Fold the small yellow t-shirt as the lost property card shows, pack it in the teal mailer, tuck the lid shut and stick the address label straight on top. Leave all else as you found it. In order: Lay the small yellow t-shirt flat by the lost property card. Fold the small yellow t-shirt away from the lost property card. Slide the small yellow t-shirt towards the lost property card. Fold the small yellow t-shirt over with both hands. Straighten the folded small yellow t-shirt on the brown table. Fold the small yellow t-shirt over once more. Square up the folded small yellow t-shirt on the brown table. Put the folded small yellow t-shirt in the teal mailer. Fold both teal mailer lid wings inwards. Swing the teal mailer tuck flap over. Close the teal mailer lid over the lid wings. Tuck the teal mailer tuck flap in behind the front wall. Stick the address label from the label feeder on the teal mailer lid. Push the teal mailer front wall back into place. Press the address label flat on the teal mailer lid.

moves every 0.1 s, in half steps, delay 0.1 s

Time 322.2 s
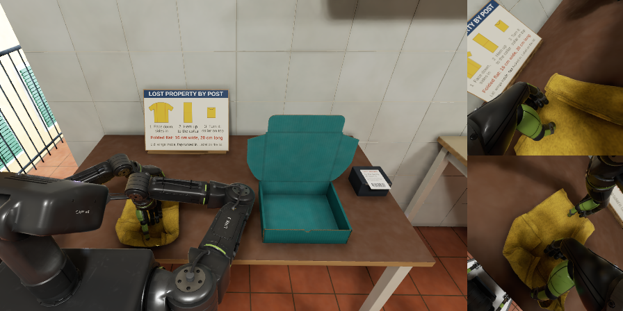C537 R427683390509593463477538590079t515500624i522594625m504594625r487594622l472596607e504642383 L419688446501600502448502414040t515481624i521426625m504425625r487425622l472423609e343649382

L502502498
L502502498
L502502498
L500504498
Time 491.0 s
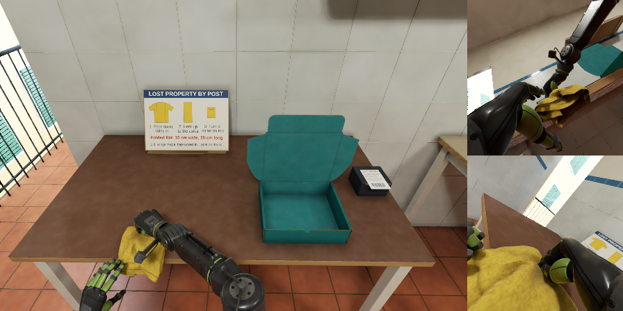C537 R420689391463587532434451557000t514550621i522551626m503548625r487547622l472549609e506642311 L412699353537527589489596475096t515512623i521395625m504393626r487394622l472397603e326691269

L503492524
L501490524
L501490524
L501490524
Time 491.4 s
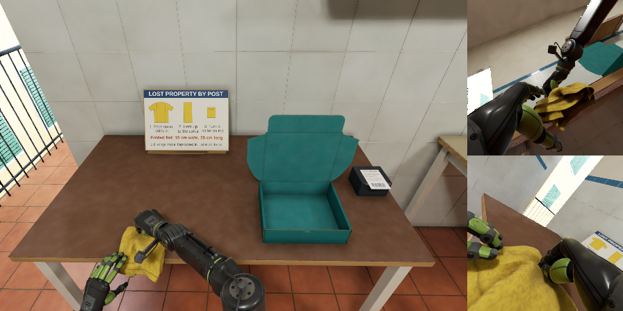C537 R420689391463587532434451557000t514550621i522551626m503548625r487547622l472549609e506642311 L412697359537528589489596475096t515512623i521395625m504393626r487394622l472397603e328691272

L502492522
L502492518
L502492514
L501494510
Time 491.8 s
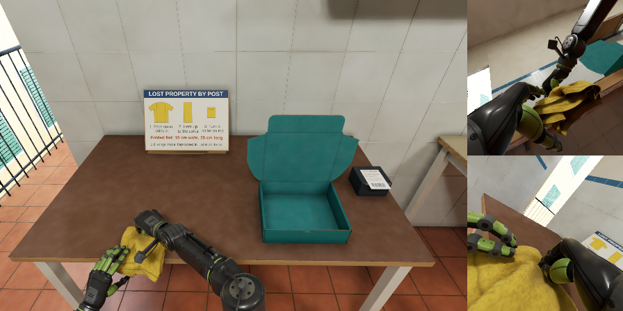C537 R420689391463587532434451557000t514550621i522551626m503548625r487547622l472549609e506642311 L412696364537528589489596475096t515512623i521395625m504393626r487394622l472397603e330690275

hold
L500498500
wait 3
Lt500497501i500502501m500504500r500503500l500501501
L502496498t500493502i500505501m500505500r500505500l500504502
Lr500505500
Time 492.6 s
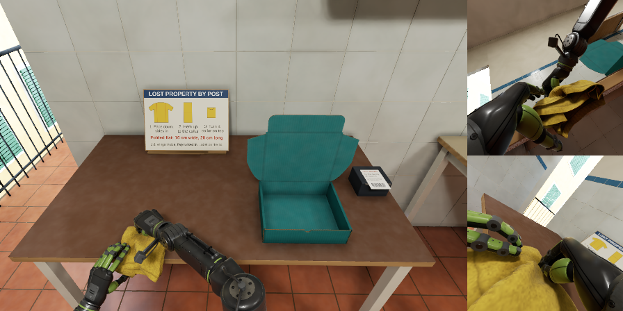C537 R420689391463587532434451557000t514550621i522551626m503548625r487547622l472549609e506642311 L412695366537528589489596475096t515512623i521396625m504394626r487394622l472397603e330690276

L502494498t500492501i500505500m500504500r500505500l500502501
Lt500495500i500504500m500504500r500505500
L500496498i500504500m500510500r500505500l500504502
L500496498t500497500i500504500m500505500r500505500l500506503
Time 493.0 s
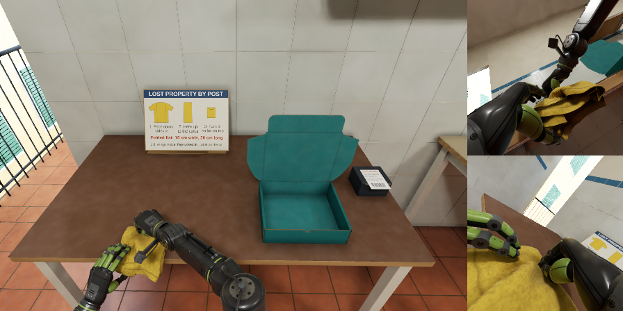C537 R420689391463587532434451557000t514550621i522551626m503548625r487547622l472549609e506642311 L413695365537528589489596475086t515502625i521403626m504400626r487401622l472401605e330690276

L500496496t500496500i500509500m500509500r500505500l500496498
L500496496t500496500i500504500m500505500r500505500l500494497
L500496498t500491500i500508500m500510500r500510500
Lt500491500i500503500m500502499r500507500l500501500
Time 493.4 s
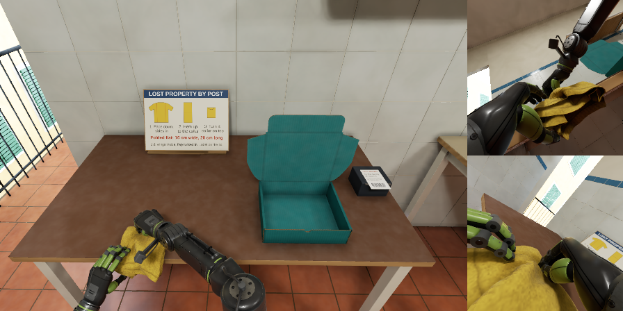C537 R420689391463587532434451557000t514550621i522551626m503548625r487547622l472549609e506642311 L412694365537528589489596474073t515498625i521411626m504410626r487407622l472400605e330690275

L502494498t501473498i500514500m500506499r500506500l500501501
Lt503457490i499523497m500511498r500505500
Lt504456486i499526495m500516498r500507500l500498499
L500496498t503469487i500523494m500518497r500514500l500499500
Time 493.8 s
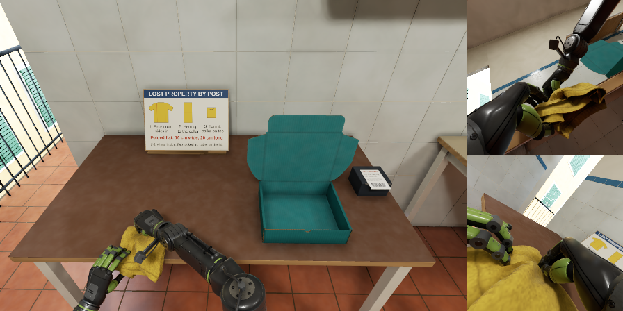C537 R420689391463587532434451557000t514550621i522551626m503548625r487547622l472549609e506642311 L413694365537528589489596475037t516472623i521424625m504418624r487416622l472399604e330690275

L500496496t501488494i500514496m500513498r500513500
L500498496t500500501i500509498m500505500r500508500l500506503e496496504
L502498496t498515506i500500501m500498502r501500500l501516505
L502498496t497526507i500493501m500494502r500496500l502521504
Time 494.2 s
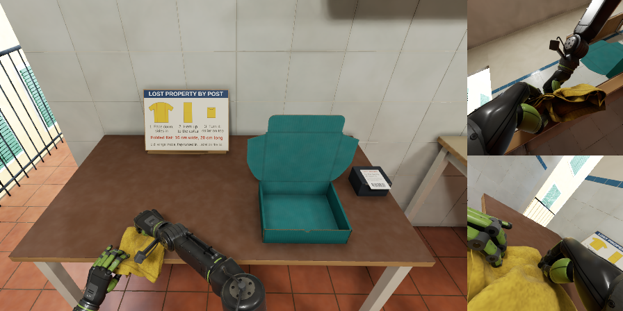C537 R420689391463587532434451557000t514550621i522551626m503548625r487547622l472549609e506642311 L413693365537527589489596475006t518453617i521433624m504433623r487430622l472401605e329690276

L500496496t498524506i501494502m500496502r500498500l500520502
L500494496t499515503i500495501
Lt500502501m500499500r500504500l499497499
Lt501489498i500504499m500502499r500505500l500505500
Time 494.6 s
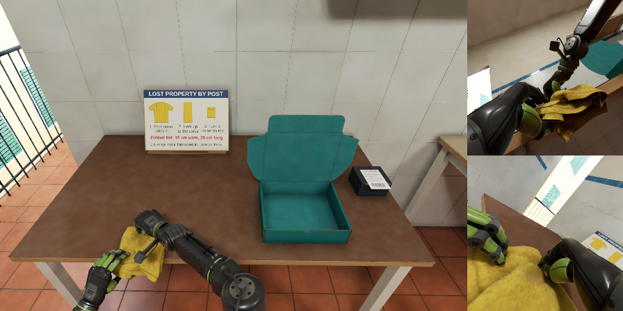C537 R420689391463587532434451557000t514550621i522551626m503548625r487547622l472549609e506642311 L413693364537528589489596475036t515479624i521428626m504428625r488427622l473425610e329689276

L500496496t502477494i500510497m500505498
Lt503466487i500518495m500509497l500508500
L500494498t504463482i499521493m500511496r500502500l500504500
L502494498t503474486m500510497r500503500l500504500
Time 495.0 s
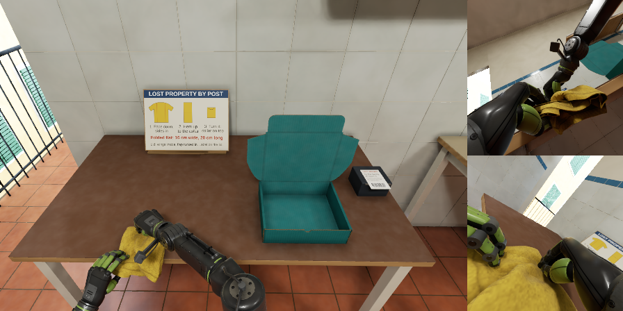C537 R420689391463587532434451557000t514550621i522551626m503548625r487547622l472549609e506642311 L412692364537528589489596475010t517459619i521436623m504432624r488432622l472430610e329689275

Lt503480489i499517495r500504500
Lt502483492i500516496m500508499r500504500l500504500
Lt502484493r500504500l500504500
L500498496t502485493m501508498r500504500
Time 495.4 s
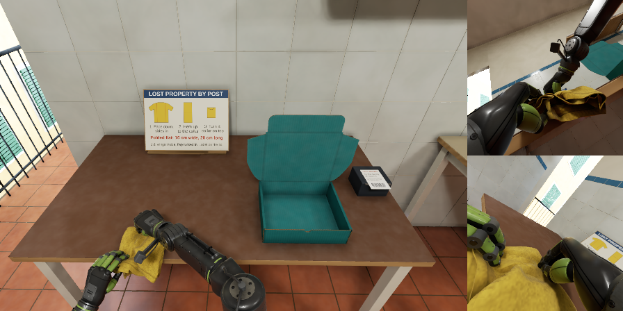C537 R420689391463587532434451557000t514550621i522551626m503548625r487547622l472549609e506642311 L413692364537527589489596475003t517453618i520436624m504435623r488435622l472433610e329689276

Lt502481491i499518494m501510497r500504500l500504500
L500496498t503474485i499522492m501512496
Lt503473484i499523491r500503500
Lt504473483i500524490m500513495
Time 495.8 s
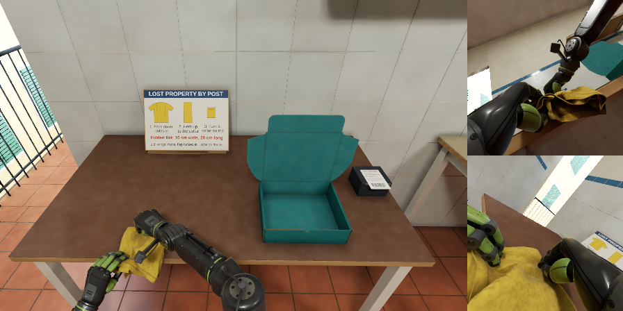C537 R420689391463587532434451557000t514550621i522551626m503548625r487547622l472549609e506642311 L413692364537527589489596475003t517454620i520436625m504436625r487439622l472438610e329689275

L500498498t504473483i500525490r500503499l500501500
Lt504472483
Lm501514494r500503499l500502500
Lt502471482
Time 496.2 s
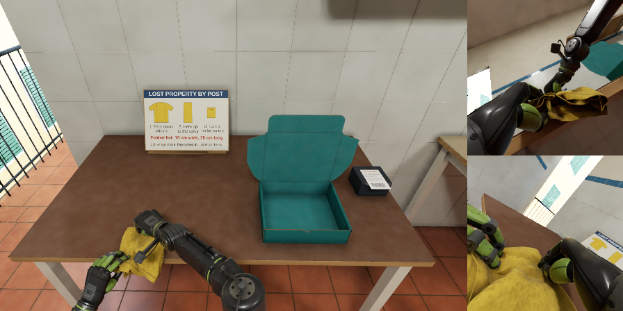C537 R420689391463587532434451557000t514550621i522551626m503548625r487547622l472549609e506642311 L412691364537527589489596475002t519454620i525437625m504437625r487441622l472440610e328689275

hold
Li494525490
hold
Lr500502500
Li504526489l500501500
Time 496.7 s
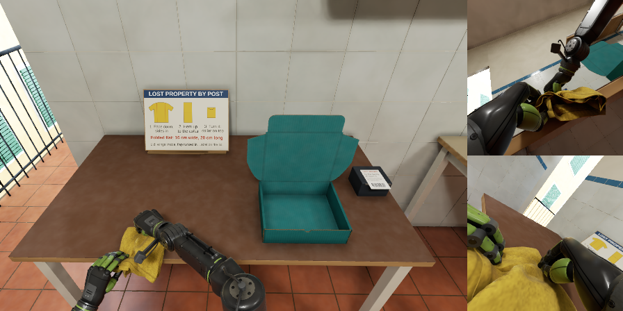C537 R420689391463587532434451557000t514550621i522551626m503548625r487547622l472549609e506642311 L413691364537527589489596475001t517453620i516436625m504438625r487442622l472441610e328689275

hold
hold
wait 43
R504490498500502500500
R506476497500504500500
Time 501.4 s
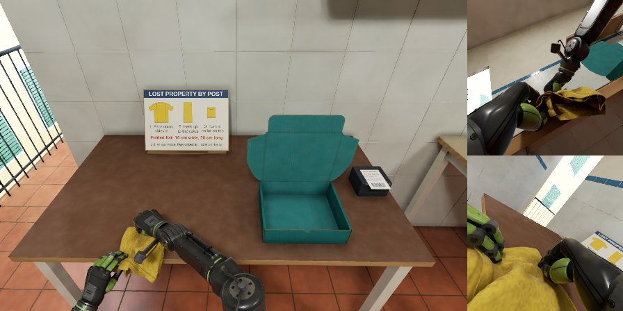C537 R420689391463587532434451557000t514550621i522551626m503548625r487547622l472549609e506642311 L413691364537527589489596475001t517453620i516436625m504438625r487442622l472442610e328689275

R509462495502506500500e514460498
R511454491502506502500t507533478i496475487e518476496
R513456487502508502500t505524486i497482491m501492496r500503500l500503500
R514460482502510504500t503504498i498494497m500501499r500507500l500506500
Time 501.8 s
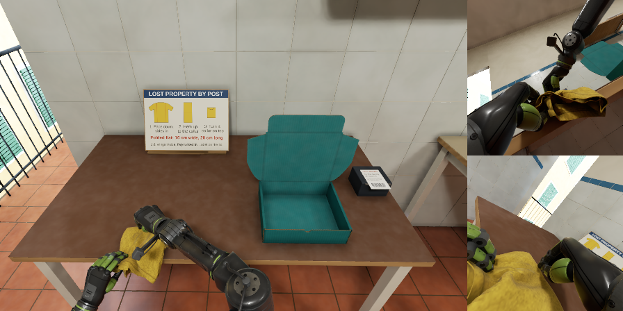C537 R422681391464587534437450560000t514550621i522551626m503548625r487547622l472549609e509636311 L413691364537527589489596475001t517453620i516436625m504438625r487443622l472442610e328689275

R520466478505514506500t501483503i500512501m501515502r500512500l500513500
R525470471509516505500t501488502i500504500m500507500r500507500l500506500
R528472463511516507500t500477502i501515500m500517501r500515500l500511500
R527474455511516507500t500492501i500504500m500504500r500505500l500505500
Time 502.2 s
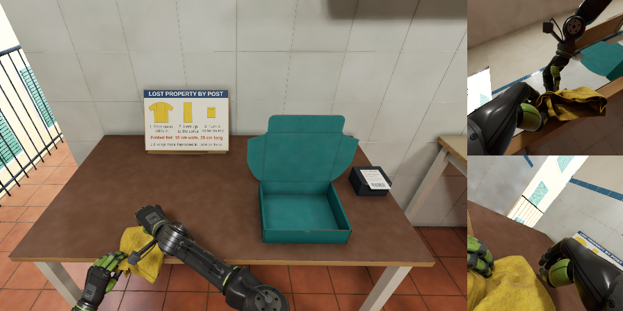C537 R426675386465585540444447563002t515540623i522558626m503557626r487557622l472559609e517644305 L413691364537527589489596475001t517453620i516436625m504438625r487443622l472442610e328689275

R528478449509516507500t500484500i499515500m501515500r501511500l501511500
R526480447509514507500t501496501i499503500m501504500r500504500l500507500
R524484445511514507500t501485500i499514499m501515499r500514500l500516500
R522490443511514505500t500497500i499502499m500503500r500505500l500506500
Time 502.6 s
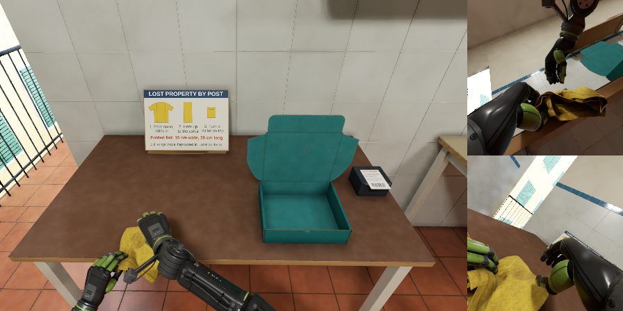C537 R433669375466578552456438565030t515524624i521569626m504569625r488568622l472570610e524655297 L413691364537527589489596475001t517453620i516436625m504438625r487443622l472442610e328689275

R518496444511514507500t500487500i500513500m500514500r500515500l500514499e520534462
R512498444511512507500t500497500i500503500m500503500r500504500l500504500e516534462
R509504441513508507500t500486500i500515500m500514500r500515500l500514499
R509510439513506507500t500497500i500503500m500502500r500503499l500503500
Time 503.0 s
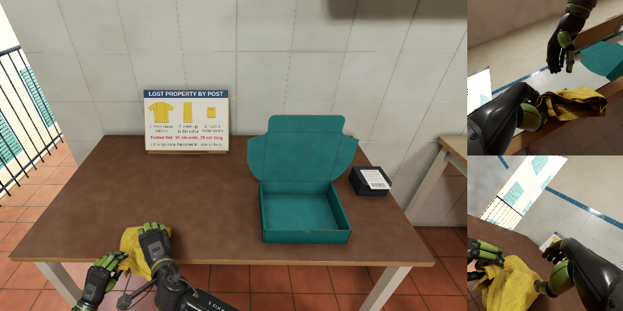C537 R436668364467572561466431563050t515515624i521579626m504580625r487580622l472583609e529663288 L413691364537527589489596475001t517453620i516436625m504438625r487443622l472442610e328689275

R509514437515506506500t500486500i500514500m500513500r500513499l500511497
R507518437515506506500t500496500i500503500m500504500r500504499l500503499
R506522443515506506500t500485500i500515500m500515500r500515500l500513495
R503524453515506506500t500494500i500506500m500506500r500506500l501503499e500542446
